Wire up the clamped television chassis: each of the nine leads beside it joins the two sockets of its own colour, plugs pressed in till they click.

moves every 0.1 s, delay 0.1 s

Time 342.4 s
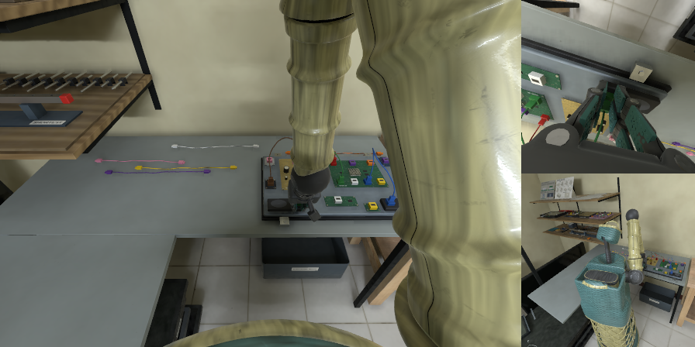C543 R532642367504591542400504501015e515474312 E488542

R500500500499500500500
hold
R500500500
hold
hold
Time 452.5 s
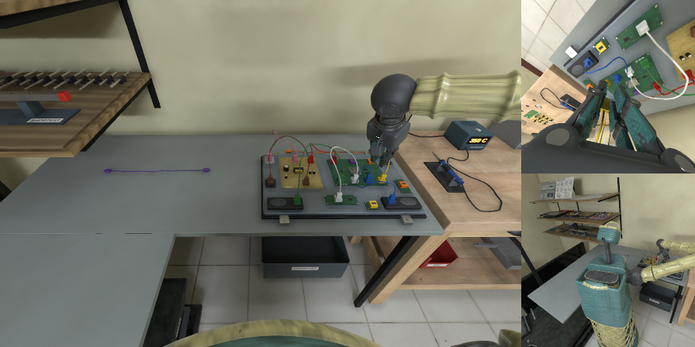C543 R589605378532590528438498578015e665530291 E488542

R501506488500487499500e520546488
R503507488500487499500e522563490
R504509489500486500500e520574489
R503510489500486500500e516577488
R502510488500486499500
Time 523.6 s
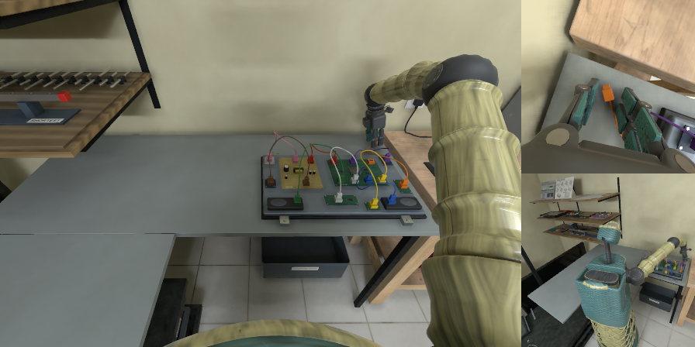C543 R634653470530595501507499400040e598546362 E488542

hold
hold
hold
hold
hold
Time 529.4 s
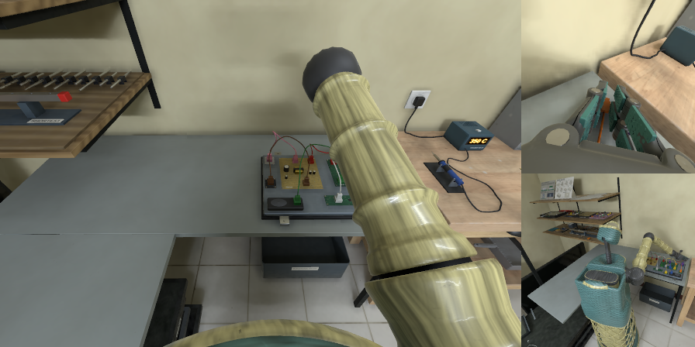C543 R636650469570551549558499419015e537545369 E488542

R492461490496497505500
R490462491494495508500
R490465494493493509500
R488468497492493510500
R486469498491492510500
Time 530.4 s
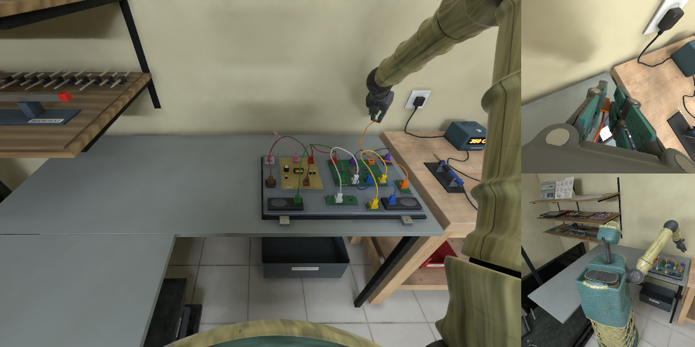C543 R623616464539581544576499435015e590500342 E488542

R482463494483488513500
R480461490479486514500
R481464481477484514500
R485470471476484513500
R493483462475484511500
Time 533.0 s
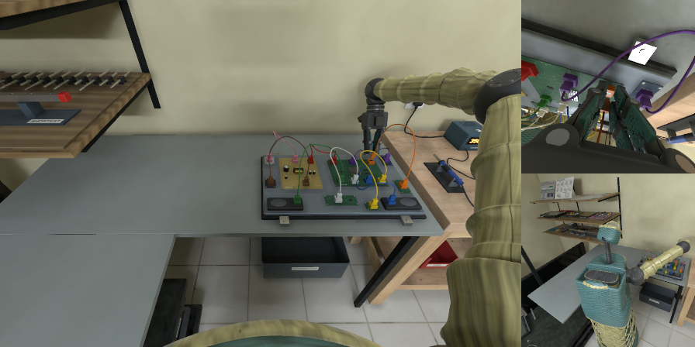C543 R613640434500585447600500500015e621549352 E488542

hold
R500502499501500499500
R499504499
R499504499
R499505499
R499505499
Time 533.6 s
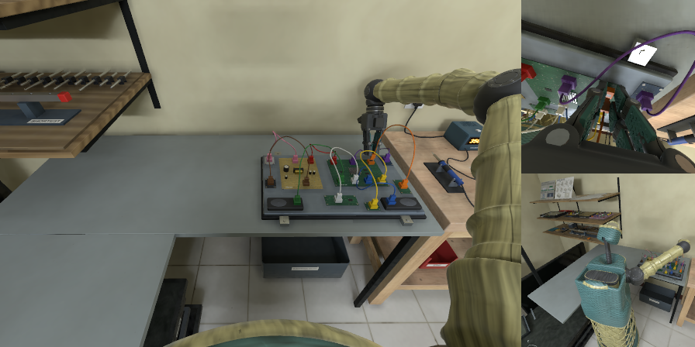C543 R613641433501585448600499500015e621549352 E488542

R499505500
R499505499
R499506499
R500508499
R500510499
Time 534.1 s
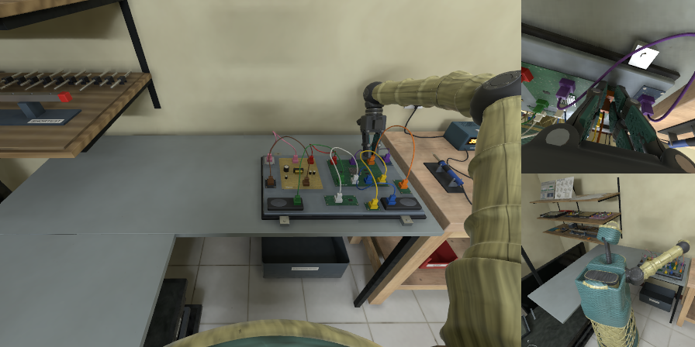C543 R613643434501585447600499500015e620550353 E488542

R500513499
R499514499
R500499500501500500500
R500496500
hold
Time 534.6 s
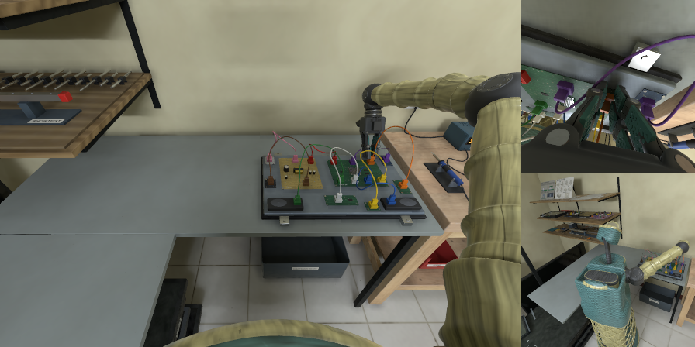C543 R613645434501585447600499500015e620551353 E488542

hold
hold
hold
R499496499500500500500
hold
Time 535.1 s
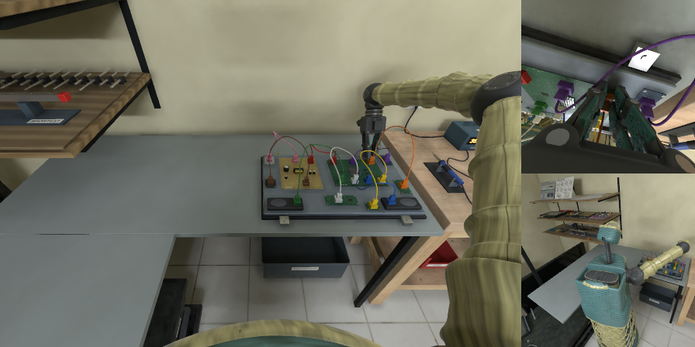C543 R613645433501585448600499500015e620550352 E488542

hold
R499498499500500500500
hold
hold
hold
R499499499500500500500
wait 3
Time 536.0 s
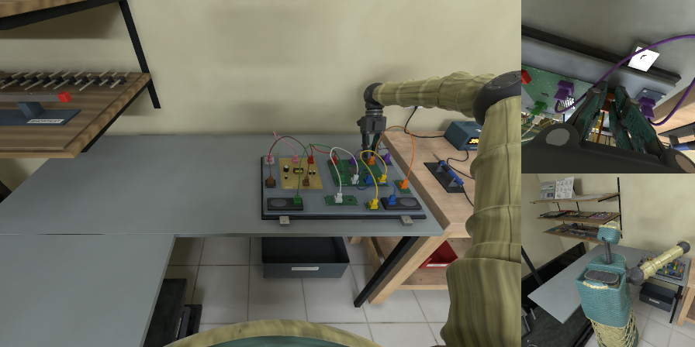C543 R613645433501586449600499500015e621550352 E488542

R499499499500500500510
R499499499500500500508
hold
hold
hold
R500490503503500500500
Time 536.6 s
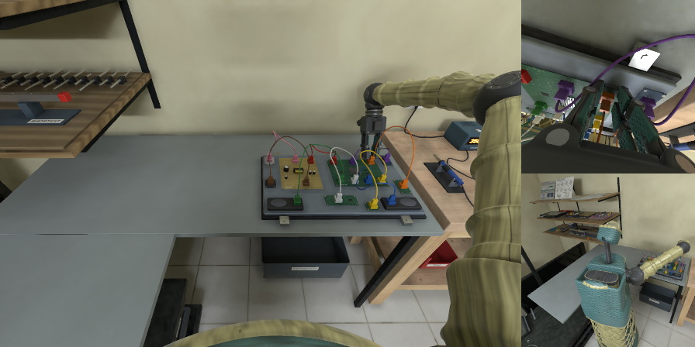C543 R613645433500586449600499500025e621550352 E488542

R502475508510500499500
R503466510518500500500
R503466511525500500500
R504467511528500500500
R504466512530500500500e543481453
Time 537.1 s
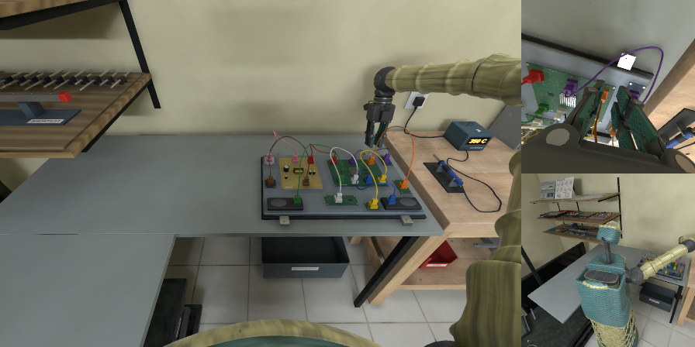C543 R615631439501597477600499500023e630539342 E488542

R502457508525500501500
R500444502516500501517
R496435497508500500500
R493433493e503480483
R489453485
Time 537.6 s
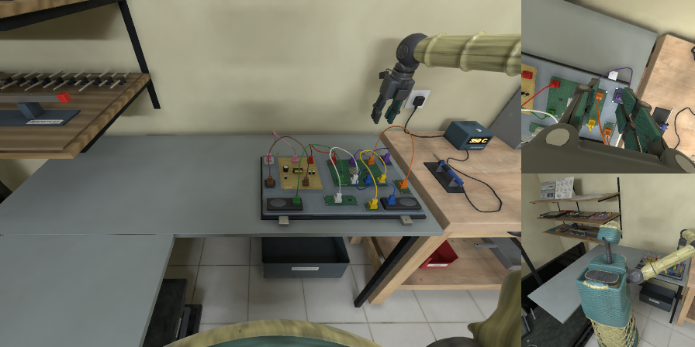C543 R614604440500600509600500500040e644528321 E488542

R485482477
R487499477
R493498484499500501500
R498491491
R499482495
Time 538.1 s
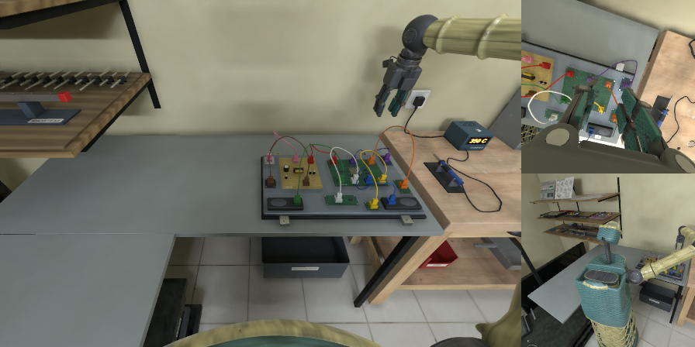C543 R609594431500600509600500500040e649524314 E488542

R497483497
R497491498
hold
hold
hold
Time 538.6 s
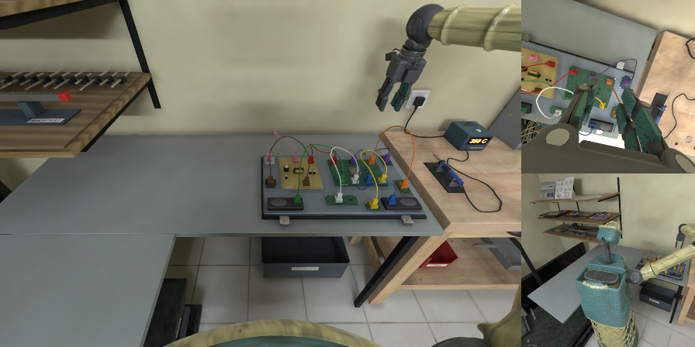C543 R609589430500600509600500500040e650522312 E488542

hold
R499499500
R498499500
hold
hold
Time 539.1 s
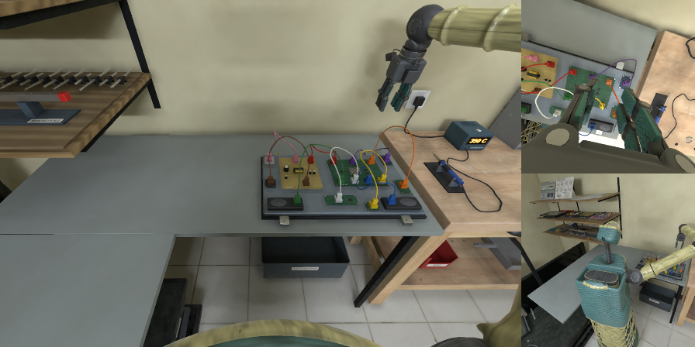C543 R610589430500600508600500500040e649522312 E488542

hold
hold
hold
hold
hold
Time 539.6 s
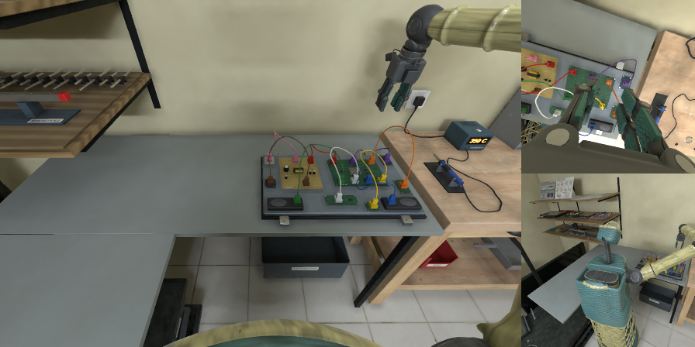C543 R609589430500600508600500500040e649522312 E488542

hold
hold
hold
hold
hold
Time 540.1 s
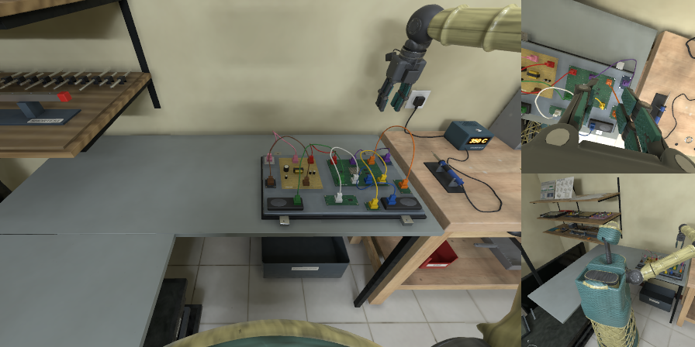C543 R609589430500600508600500500040e649522312 E488542

done
